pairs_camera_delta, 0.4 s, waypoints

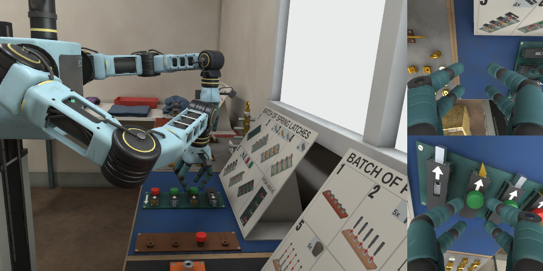R -35 139 953, -14 89 43, -91 6 -41, 29, tips 19 -22 131, 19 23 131, -19 21 131, -19 -21 131. L 16 -34 1116, -4 97 23, 10 23 -97, 30, tips 19 23 131, 19 -23 131, -19 -23 131, -19 23 131. Base. Camera 419, 4 -97 -24

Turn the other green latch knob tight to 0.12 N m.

R: position x=-10 y=+3 z=-14 rotation rx=+3.0 ry=-60.9 rz=-14.4 grip=-1 thumb thumb_x=+0 thumb_y=-1 thumb_z=+0 index index_x=+0 index_y=+0 index_z=+0 middle middle_x=+0 middle_y=+1 middle_z=+0 ring ring_x=+0 ring_y=-1 ring_z=+0 | L: position x=+0 y=+0 z=+0 grip=+1 thumb thumb_x=+0 thumb_y=+1 thumb_z=+0 index index_x=+0 index_y=+0 index_z=+0 middle middle_x=+0 middle_y=+0 middle_z=+0 | base forward=+0 left=+0 turn_left=+0.0
